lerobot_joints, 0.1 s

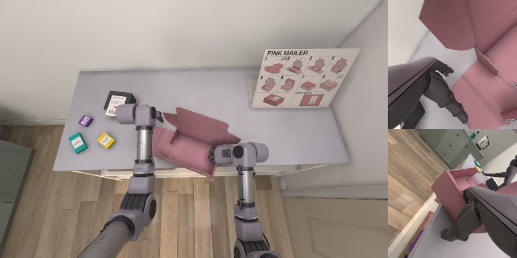R joints -5 -9 108 26 -94 -89, 370 -136 800, 15 -4 -99, 3 100 -4, 59, tips 15 9 125, 24 83 125, 5 84 125, -14 84 121, -36 84 109. L joints 19 -9 84 2 -85 -30, 526 183 844, -23 14 -96, -82 51 27, 96, tips 15 12 123, 26 -104 125, 5 -106 125, -16 -106 122, -40 -103 103. Torso joints 598. Base. Camera 216 -2 1605, 36 -1 -93, -3 -100 0
{"right_j1.pos": -5.4, "right_j2.pos": -8.8, "right_j3.pos": 107.7, "right_j4.pos": 26.0, "right_j5.pos": -93.6, "right_j6.pos": -89.2, "right_grip.pos": 62, "right_thumb_x.pos": 15.4, "right_thumb_y.pos": 9.5, "right_thumb_z.pos": 124.8, "right_index_x.pos": 23.8, "right_index_y.pos": 83.5, "right_index_z.pos": 125.0, "right_middle_x.pos": 5.0, "right_middle_y.pos": 84.2, "right_middle_z.pos": 125.5, "right_ring_x.pos": -14.1, "right_ring_y.pos": 84.0, "right_ring_z.pos": 121.3, "right_little_x.pos": -35.9, "right_little_y.pos": 84.3, "right_little_z.pos": 109.3, "left_j1.pos": 19.4, "left_j2.pos": -8.8, "left_j3.pos": 83.9, "left_j4.pos": 2.4, "left_j5.pos": -84.7, "left_j6.pos": -29.9, "left_grip.pos": 100, "left_thumb_x.pos": 14.6, "left_thumb_y.pos": 11.9, "left_thumb_z.pos": 122.7, "left_index_x.pos": 25.8, "left_index_y.pos": -104.2, "left_index_z.pos": 124.9, "left_middle_x.pos": 5.0, "left_middle_y.pos": -106.3, "left_middle_z.pos": 125.0, "left_ring_x.pos": -16.1, "left_ring_y.pos": -106.3, "left_ring_z.pos": 121.7, "left_little_x.pos": -39.8, "left_little_y.pos": -102.5, "left_little_z.pos": 102.9, "t1.pos": 597.6, "forward.pos": 0.0, "left.pos": 0.0, "turn_left.pos": 0.0}

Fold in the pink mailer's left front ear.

{"right_j1.pos": -5.6, "right_j2.pos": -9.3, "right_j3.pos": 107.1, "right_j4.pos": 24.7, "right_j5.pos": -92.9, "right_j6.pos": -89.9, "right_grip.pos": 62, "right_thumb_x.pos": 15.3, "right_thumb_y.pos": 9.4, "right_thumb_z.pos": 124.8, "right_index_x.pos": 24.0, "right_index_y.pos": 84.8, "right_index_z.pos": 125.9, "right_middle_x.pos": 5.0, "right_middle_y.pos": 83.7, "right_middle_z.pos": 125.5, "right_ring_x.pos": -14.2, "right_ring_y.pos": 83.5, "right_ring_z.pos": 121.3, "right_little_x.pos": -36.2, "right_little_y.pos": 84.4, "right_little_z.pos": 109.2, "left_j1.pos": 19.2, "left_j2.pos": -8.9, "left_j3.pos": 83.8, "left_j4.pos": 2.4, "left_j5.pos": -84.3, "left_j6.pos": -30.1, "left_grip.pos": 100, "left_thumb_x.pos": 14.4, "left_thumb_y.pos": 12.7, "left_thumb_z.pos": 122.9, "left_index_x.pos": 26.1, "left_index_y.pos": -105.0, "left_index_z.pos": 124.7, "left_middle_x.pos": 5.0, "left_middle_y.pos": -106.8, "left_middle_z.pos": 125.3, "left_ring_x.pos": -15.9, "left_ring_y.pos": -106.5, "left_ring_z.pos": 121.7, "left_little_x.pos": -39.7, "left_little_y.pos": -102.8, "left_little_z.pos": 103.0, "t1.pos": 597.1, "forward.pos": 0.0, "left.pos": 0.0, "turn_left.pos": 0.0}
